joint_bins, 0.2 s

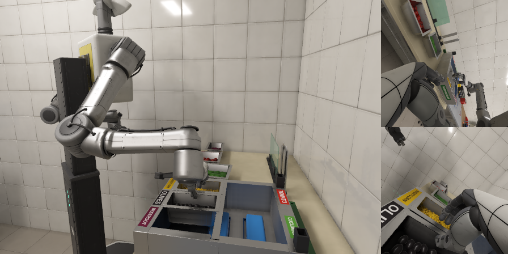R joints -42 27 51 103 108 -90 -86, 131 -562 117, 28 25 -93, 69 62 38, 30, tips 15 28 134, 25 73 135, 7 74 135, -11 44 71. L joints -38 28 -33 138 87 -60 33, 98 -17 214, -55 -80 24, -68 59 43, 104, tips 9 10 133, 25 -112 135, 6 -113 135, -11 -113 131. Torso joints 904. Base. Camera -319 -1154 490, 58 79 -21, 81 -59 -1

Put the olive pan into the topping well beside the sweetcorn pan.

126 129 130 130 130 127 130 70 128 128 128 128 128 128 128 128 128 128 128 128 128 128 128 128 128 128 128 255 128 128 128 128 128 128 128 128 128 128 128 128 128 128 128 128
